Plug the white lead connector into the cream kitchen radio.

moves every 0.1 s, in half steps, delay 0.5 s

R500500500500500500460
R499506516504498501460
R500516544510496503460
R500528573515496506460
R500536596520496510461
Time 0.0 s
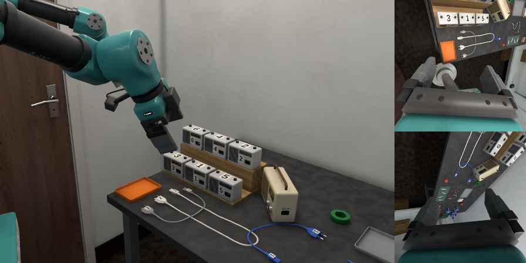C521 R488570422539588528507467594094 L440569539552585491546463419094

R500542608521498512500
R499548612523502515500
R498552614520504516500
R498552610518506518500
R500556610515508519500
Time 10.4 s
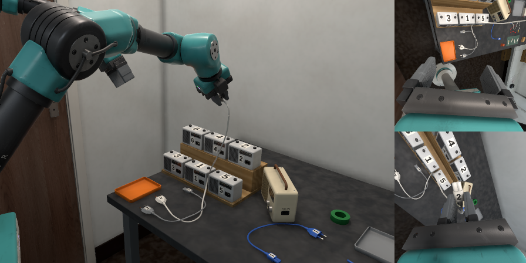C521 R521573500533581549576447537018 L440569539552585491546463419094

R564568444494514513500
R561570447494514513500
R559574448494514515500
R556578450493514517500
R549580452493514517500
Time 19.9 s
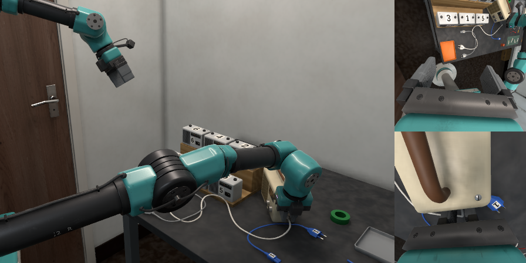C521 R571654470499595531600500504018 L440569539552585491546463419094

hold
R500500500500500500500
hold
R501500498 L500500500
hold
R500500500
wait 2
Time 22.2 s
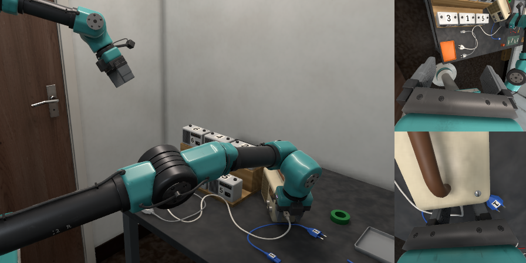C521 R571653469500595532600499503046 L440569540552585491546463419094

R506452464493506467500
R508452459494506471500
R506452458496504476500
R504462464498502485500
R501476475498500493500
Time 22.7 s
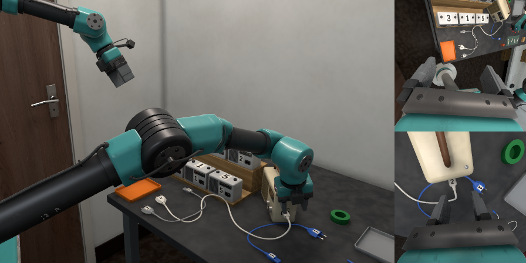C521 R573640463522594527597477500046 L440569539552585491546463419094

R502488486
hold
hold
hold
hold
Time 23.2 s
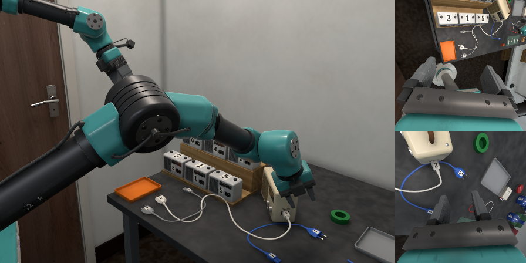C521 R574628452545587521589455498046 L440569539552585491546463419094

hold
hold
hold
hold
hold
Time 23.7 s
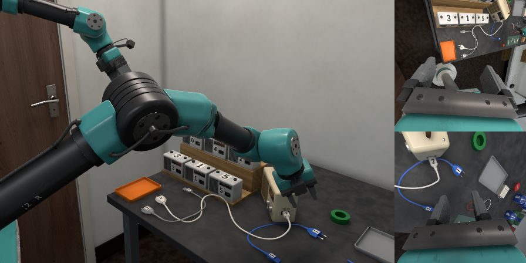C521 R574626451546586521589454499046 L440569539552585491546463419094

hold
hold
hold
hold
hold
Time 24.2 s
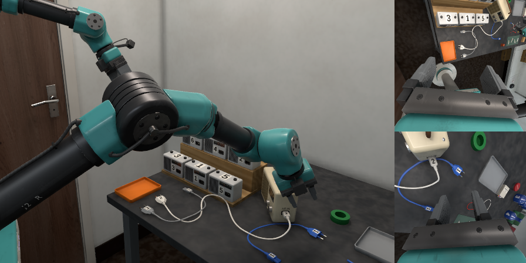C521 R574626451546587521589454499046 L440569539552585491546463419094

done
